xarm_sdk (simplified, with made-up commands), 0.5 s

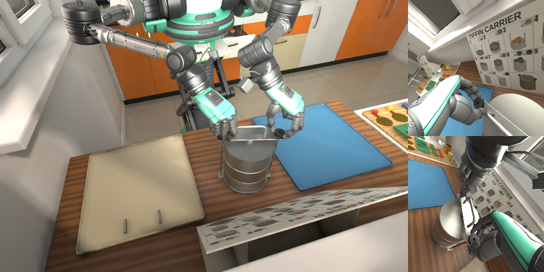R 595 -146 208, 1 0 -100, 85 52 1, 22, tips 15 25 125, 24 62 126, 6 63 125, -10 40 65, -21 39 59. L 652 4 208, -1 0 -100, -77 -64 1, 22, tips 15 -26 125, 24 -63 126, 6 -62 126, -10 -40 66, -21 -39 60. Base. Camera 987 -325 624, -68 22 -70, 35 94 -5
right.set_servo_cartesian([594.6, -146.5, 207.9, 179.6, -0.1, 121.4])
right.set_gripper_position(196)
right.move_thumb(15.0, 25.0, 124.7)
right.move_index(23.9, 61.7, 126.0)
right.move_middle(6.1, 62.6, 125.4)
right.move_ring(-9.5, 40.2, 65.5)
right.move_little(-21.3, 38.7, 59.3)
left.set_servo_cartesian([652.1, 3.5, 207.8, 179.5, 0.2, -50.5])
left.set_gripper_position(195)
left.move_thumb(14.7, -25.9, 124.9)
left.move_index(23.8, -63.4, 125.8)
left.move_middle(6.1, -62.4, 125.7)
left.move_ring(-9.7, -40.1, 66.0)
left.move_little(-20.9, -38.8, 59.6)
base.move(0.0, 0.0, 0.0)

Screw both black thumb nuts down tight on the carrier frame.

right.set_servo_cartesian([594.0, -146.8, 207.6, 179.7, 0.0, 120.6])
right.set_gripper_position(55)
right.move_thumb(15.1, 35.8, 122.6)
right.move_index(23.2, 56.3, 124.4)
right.move_middle(6.1, 60.8, 124.5)
right.move_ring(-9.5, 40.2, 60.4)
right.move_little(-20.6, 39.6, 55.3)
left.set_servo_cartesian([651.0, 3.4, 208.0, 179.7, 0.3, -110.5])
left.set_gripper_position(52)
left.move_thumb(15.7, -34.4, 122.8)
left.move_index(23.4, -56.4, 124.4)
left.move_middle(6.1, -60.4, 124.3)
left.move_ring(-9.6, -40.0, 60.4)
left.move_little(-21.0, -38.9, 55.6)
base.move(-0.2, 0.0, 0.0)
